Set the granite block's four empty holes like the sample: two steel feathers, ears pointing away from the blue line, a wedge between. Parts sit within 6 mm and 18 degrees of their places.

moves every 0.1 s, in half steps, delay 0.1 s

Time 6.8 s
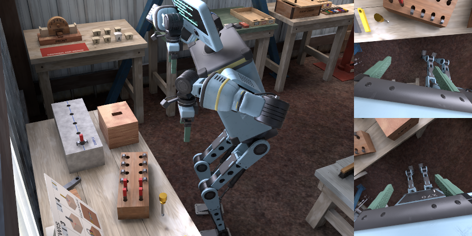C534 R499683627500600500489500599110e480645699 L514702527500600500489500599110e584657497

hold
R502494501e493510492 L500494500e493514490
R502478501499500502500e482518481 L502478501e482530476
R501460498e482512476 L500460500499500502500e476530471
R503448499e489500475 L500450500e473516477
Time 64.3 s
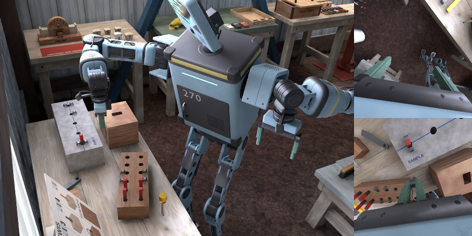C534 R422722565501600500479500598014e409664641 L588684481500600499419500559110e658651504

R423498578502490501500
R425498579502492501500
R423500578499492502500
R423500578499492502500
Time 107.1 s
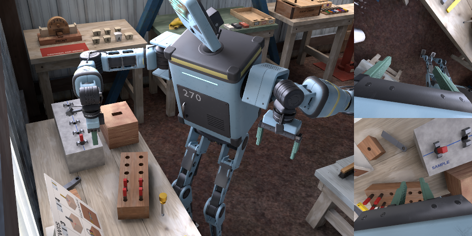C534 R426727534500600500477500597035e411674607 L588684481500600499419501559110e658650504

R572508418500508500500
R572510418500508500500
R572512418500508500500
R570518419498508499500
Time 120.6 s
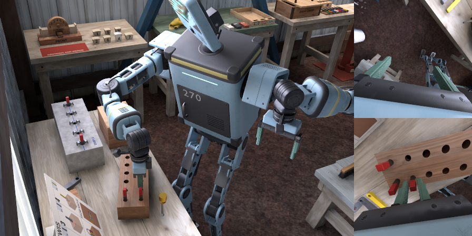C534 R471748500500600501491499600014e435684567 L588684481500600499419501559110e658651504

hold
hold
R500478500
R500454500
R500430500
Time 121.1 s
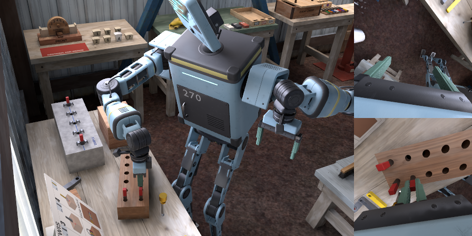C534 R471744500500600501491499600014e435682567 L588684480500600499419501559110e658651504

R499418504
R484422520500508500500
R469436538500518500500
R451452559500524500500
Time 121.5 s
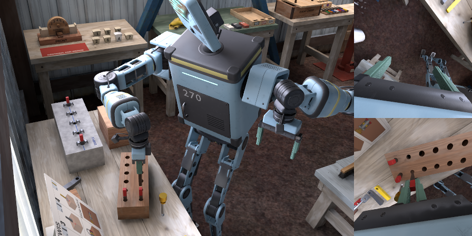C534 R468728503500600500496500600014e430674571 L588684480500600499419500559110e658651504

R442464573500524500500
R435474579500522500500e444484580
R435482579500522500500e448486585
R435486581503524499500
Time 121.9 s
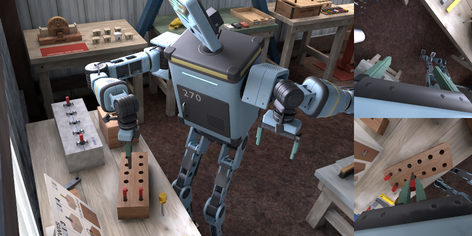C534 R456721519500600499514501599014e418671588 L588684481500600499419500559110e658650504

R435490581503524499500
R433490580500522500500
R435494581500522500500
R435494581502524501500
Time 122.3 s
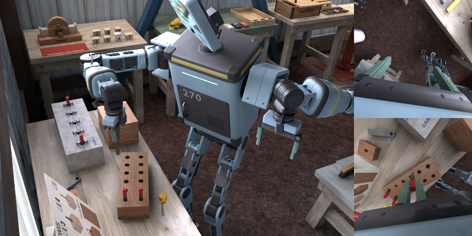C534 R441718537500600500531500595014e410671609 L588684481500600499419500559110e658651504

R435496581502524501500
R435498581500522500500
R435498581500522500500e498492599
R433498580500522500500e505490598
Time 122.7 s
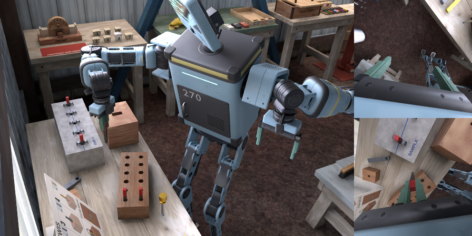C534 R427718555500600500548500588014e408670631 L588684481500600499419500559110e658651504

R435498581500522500500
R435498581502524501500
R435500581502524501500
R435500581500522500500
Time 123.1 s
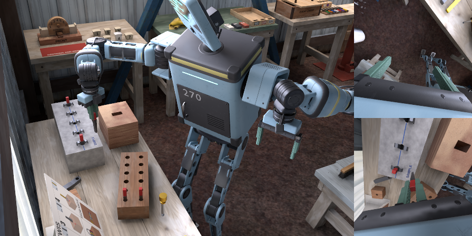C534 R412717573500600500563500578014e411669651 L588684481500600499419500559110e658650504

R435500581500522500500
R435500581500524500500
R434500578500524500500
R434500578500522500500
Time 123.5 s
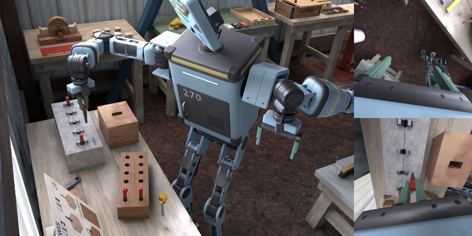C534 R398717591500600500575500566014e417668666 L588684481500600499419500559110e658650504

R435500581500522500500
R435500581500522500500
R436502577500522500500
R447502564502524501500
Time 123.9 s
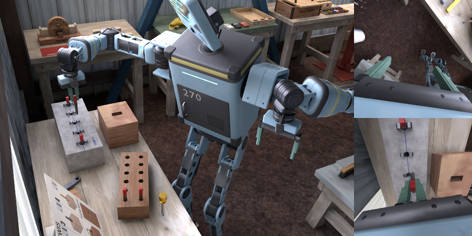C534 R383718609501600499585500552014e423667675 L588684481500600499419500559110e658650504

R461502548502522501500
R477502528500512500500
R492502510500504500500
R499500502
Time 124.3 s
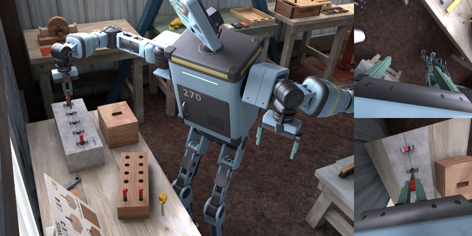C534 R376718618501600500591499541014e424667677 L588684481500600499419501559110e658650504

hold
hold
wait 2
R501516498
R499532497
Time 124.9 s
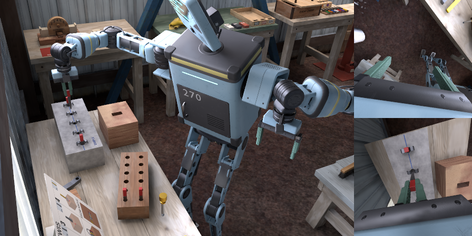C534 R376719618501600500591499541014e424667677 L588684481500600499419501559110e658650504

R499538497
R499538497
R500546500
R500554500
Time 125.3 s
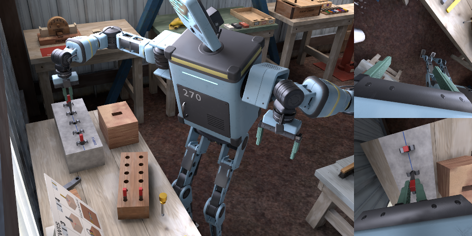C534 R376727617501600500591499541014e424667676 L588684481500600499419501559110e658650504

R500550500
R500542500
R500530500
R500518500
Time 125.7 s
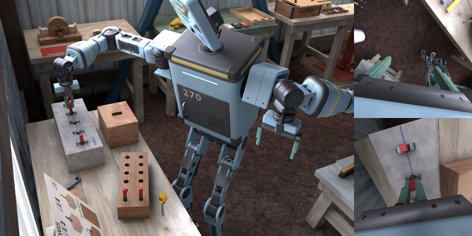C534 R376738617501600500591499541014e423668676 L588684481500600499419501559110e658650504

R498508499
R498504499499500502520
hold
R498502499500500500500
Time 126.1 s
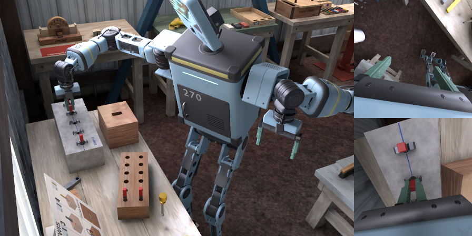C534 R376740617500600500591500541022e423668676 L588684481500600499419501559110e658650504

R500500500
hold
hold
R500470500
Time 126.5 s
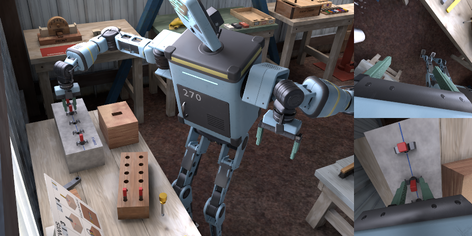C534 R376740617500600500591500541034e423668675 L588684481500600499419501559110e658650504

R503444497
R521452471500490500500
R539476440500480500500
R548488420500478500500
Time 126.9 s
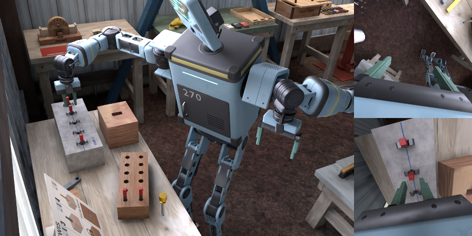C534 R380731611500600500588500547034e422668674 L588684481500600499419501559110e658650504

R553492413502478501500
R555496412500476500500
R555498412501476498500
R555498412500478500500
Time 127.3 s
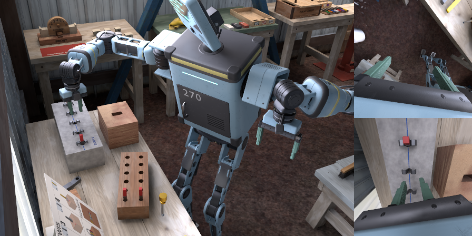C534 R392729591500600500578500562034e416671664 L588684481500600499419501559110e658650504

R555498412500478500500
R555498412500476500500e474510425
R555498412500476500500
R555498412500478500500
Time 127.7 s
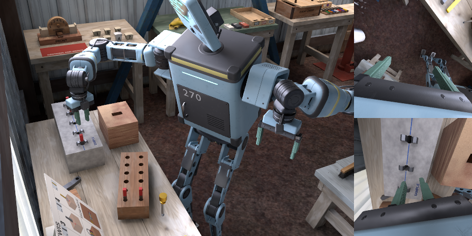C534 R404729571500600501566500575034e410674648 L588684481500600499419501559110e658650504

R555500412498478499500
R555500412498476499500
R555500412500476500500
R555500412500478500500
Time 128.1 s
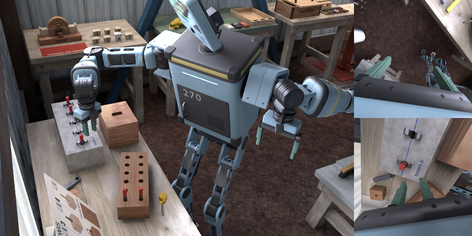C534 R416729552500600500552500586034e408677628 L588684481500600499419501559110e658650504

R555502413500478500500e508502407
R557502414500478500500e512500407
R555502412500476500500e519502405
R555506412500476500500
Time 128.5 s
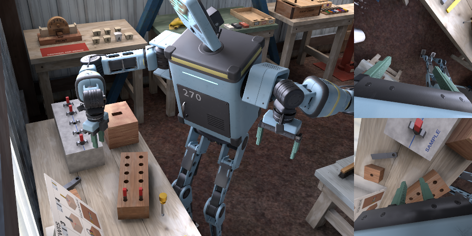C534 R428730532500600501536499593034e411678606 L588685481500600499419501559110e658650504

R556500410498478499500
R557504412498478499500
R555504413497478501500
R555506413499476502500
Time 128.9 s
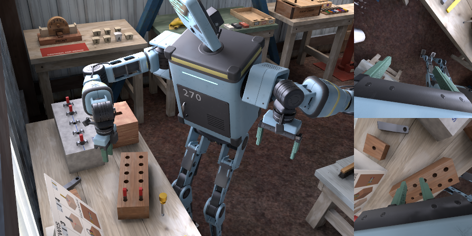C534 R441730512500600500519500598034e420679586 L588684481500600499419501559110e658650504

R555510412500476500500
R555512412500478500500
R553516417498478499500
R542520432498476499500
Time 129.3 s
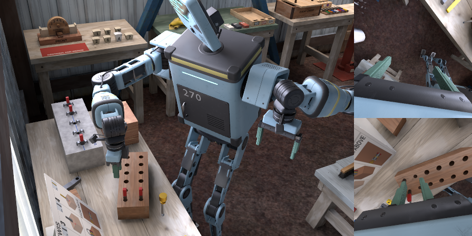C534 R453733493500600501502499600034e434679567 L588684481500600499419501559110e658650504

R528524453498478499500
R515518476499488502500
R505510491
R501502498498500499500
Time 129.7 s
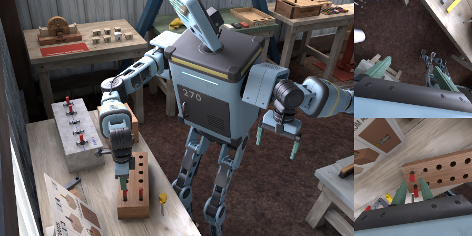C534 R457737486499600501491499600034e442680561 L588684481500600499419501559110e658650504

hold
hold
hold
hold
R498526499
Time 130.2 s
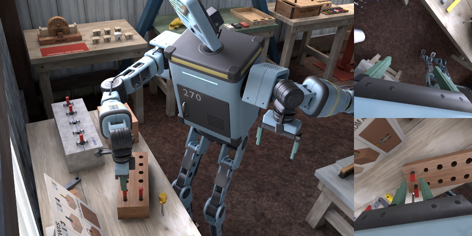C534 R457737486500600500491500600034e441680562 L588684481500600499419501559110e658650504

R496550499500502500500
R498552499
R499538497
R500522500
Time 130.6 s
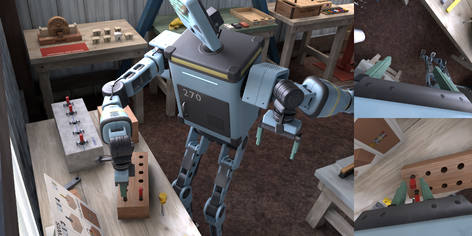C534 R456747486500600500492500600034e443685561 L588684481500600499419501559110e658650504

hold
hold
R500500500500500500466
hold
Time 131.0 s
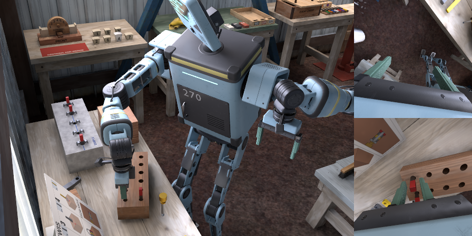C534 R456748486500600500492500600030e443685562 L588684481500600499419501559110e658650504

hold
hold
hold
hold
R500478500
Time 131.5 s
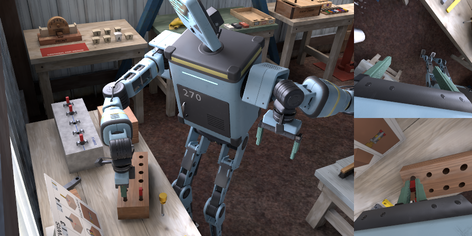C534 R456748486500600500492500600014e443685562 L588684481500600499419501559110e658650504

R500454500
R502430501
R501416504
R491412512500510500500
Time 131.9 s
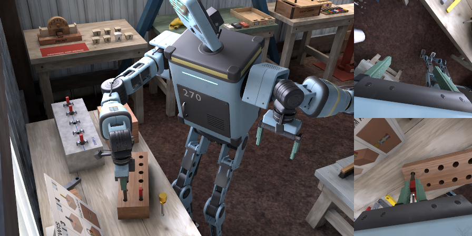C534 R456734487500600500492500600014e441678562 L588684481500600499419501559110e658650504

R483416524500520500500
R471426545502524501500
R460436564503524499500
R449450577501524498500
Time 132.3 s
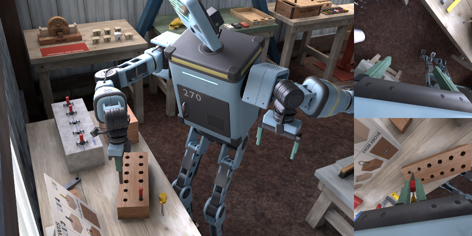C534 R450717496500600500509500600014e432671569 L588685480500600499419500559110e658650504

R445462582500526500500
R443472586500526500500
R443478588500524500500
R442482590503524499500
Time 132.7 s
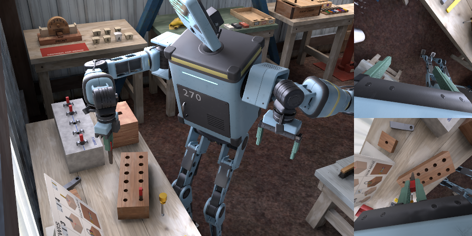C534 R438710514500600499528501596014e418669587 L588684481500600499419500559110e658650504

R442486590503524499500
R442490590500524500500
R442494590500524500500
R442496590500526500500
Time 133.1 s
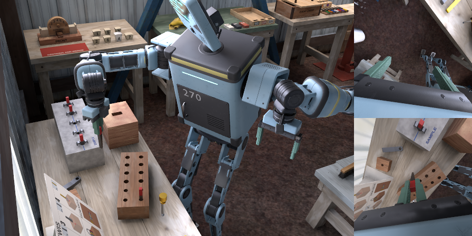C534 R426708534500600500545500589014e410670608 L588684481500600499419500559110e658650504

R443496588502526501500
R443498588503524499500
R441500587501524498500
R440500589500524500500
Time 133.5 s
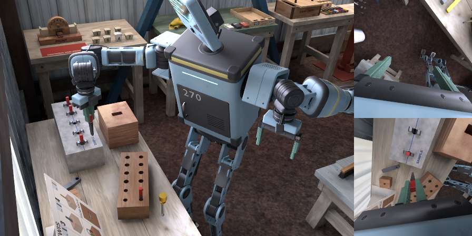C534 R413707554501600500562500579014e408670629 L588684481500600499419500559110e658650504

R442502590500524500500
R443504588500524500500
R443506588500524500500
R443508588500524500500
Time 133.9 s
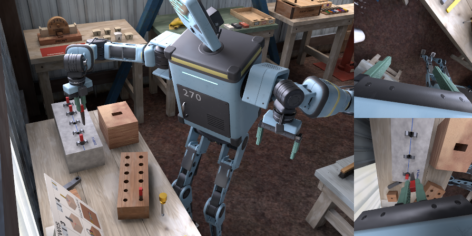C534 R400708574500600500575500566014e410670648 L588684481500600499419500559110e658650504

R443512588502524501500
R443520586502524501500
R447528581500524500500
R459534562500524500500
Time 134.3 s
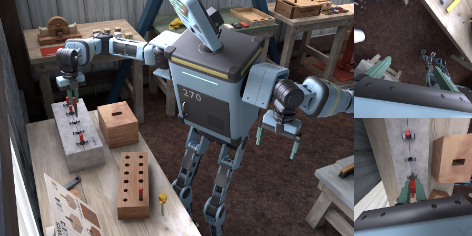C534 R388713593500600500586500551014e416669663 L588684481500600499419500559110e658650504

R473536539500524500500
R487526519
R496510505500504500500
R500502500
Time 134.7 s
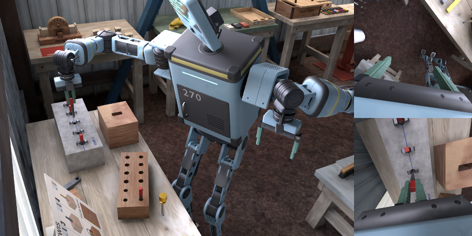C534 R384718599501600500591499541014e418669667 L588684481500600499419501559110e658650504

hold
hold
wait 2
R501516498
R501532496
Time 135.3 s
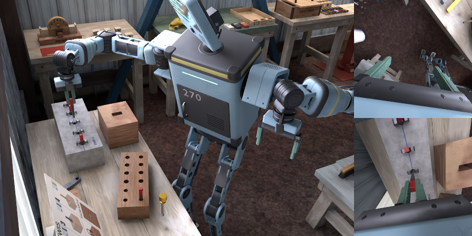C534 R384720598501600500591499541014e418669667 L588684481500600499419501559110e658650504

R501538498
R500538500
R500546500
R500552500
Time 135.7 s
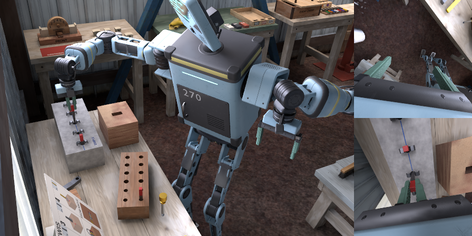C534 R384727598501600500591499541014e418670667 L588684481500600499419501559110e658650504

R500552500
R500542500
R500530500
R500518500
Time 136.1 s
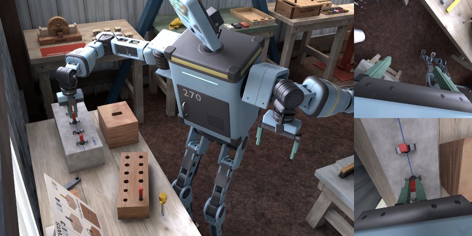C534 R384739598501600500591499541014e417672666 L588684481500600499419501559110e658650504

R500508500
R498504499500500500520
R498502499
hold
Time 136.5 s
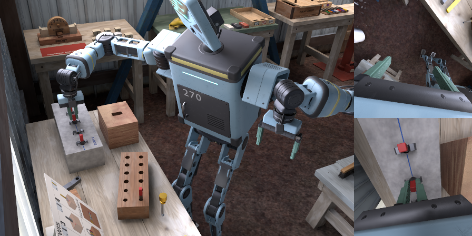C534 R384740598501600500591499541031e417672666 L588684481500600499419501559110e658650504

hold
hold
hold
R502470501
R506444496
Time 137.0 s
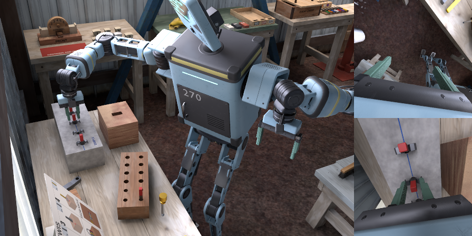C534 R384737598501600500591499542034e417672666 L588684481500600499419501559110e658650504

R523452472500490500500
R543472445500480500500
R556486429500476500500e480502456
R562492422500476500500
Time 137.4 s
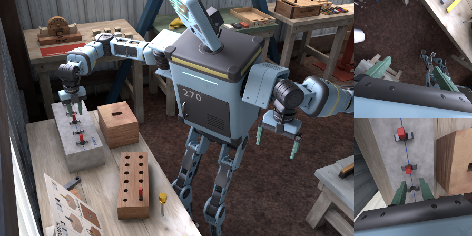C534 R392730588501600500585500552034e415672661 L588684481500600499419501559110e658650504

R565496419500476500500
R565500419500476500500
R563498419500474500500
R563498419500474500500
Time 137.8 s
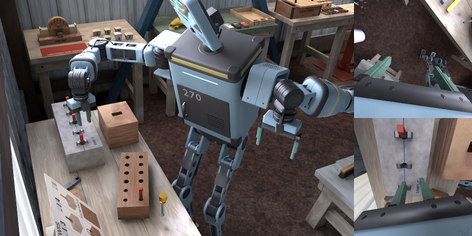C534 R407729570500600500574500567034e410674646 L588684481500600499419501559110e658650504

R563500419500476500500
R565500421500476500500e491506412
R565500419500476500500
R563500419500476500500
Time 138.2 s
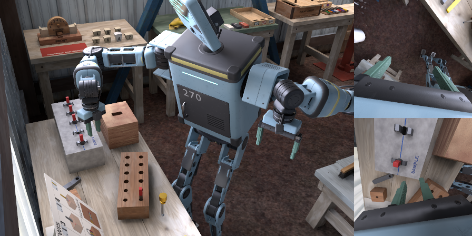C534 R421729552500600501560499580034e408676627 L588684481500600499419501559110e658650504

R563500419500476500500
R563500421498476499500
R565502421498476499500
R565502419500476500500
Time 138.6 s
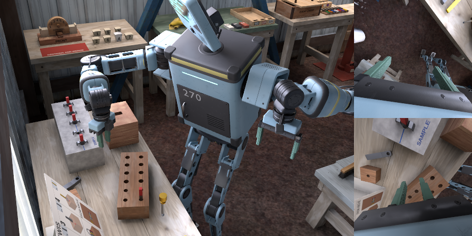C534 R435730534500600500544500590034e411678607 L588684481500600499419501559110e658650504

R565502419500476500500
R565504419500474500500e536496411
R563504421498476499500
R563504421498476499500
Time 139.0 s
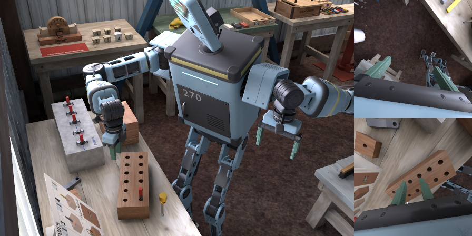C534 R449730516501600501526499596034e419678586 L588684481500600499419501559110e658650504

R565506419499476502500
R565510419499476502500
R563512421498476499500
R561516424498476499500
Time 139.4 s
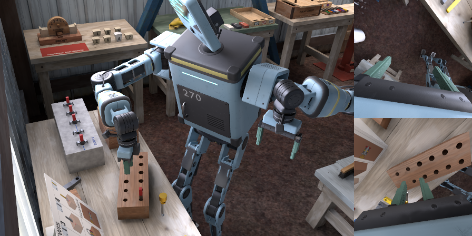C534 R463732498500600501508499600034e433679568 L588684481500600499419501559110e658650504

R550520439498476499500
R535522457500476500500
R516518478500486500500
R505510491
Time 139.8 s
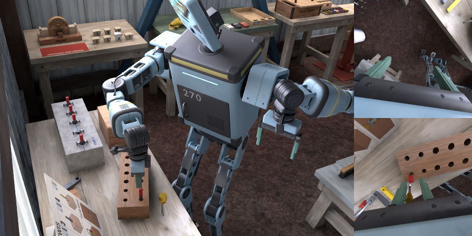C534 R471737488500600501492499600034e444680559 L588684480500600499419501559110e658650504

hold
hold
hold
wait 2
R501526498
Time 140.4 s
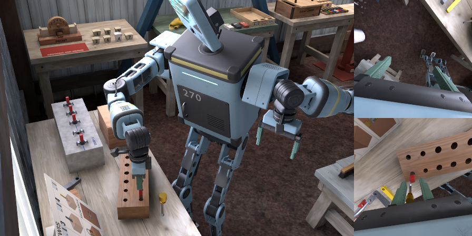C534 R471737488500600501492499600034e444680559 L588684481500600499419501559110e658650504

R503550497
R503552499
R501536498
R500520500
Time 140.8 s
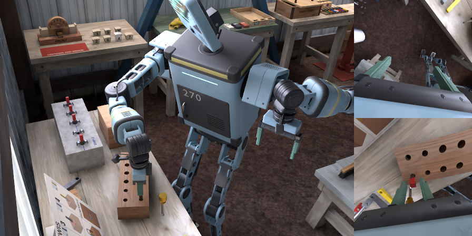C534 R472746487500600501492499600034e446685559 L588684481500600499419501559110e658650504

R500506500
hold
R500500500500500500466
hold
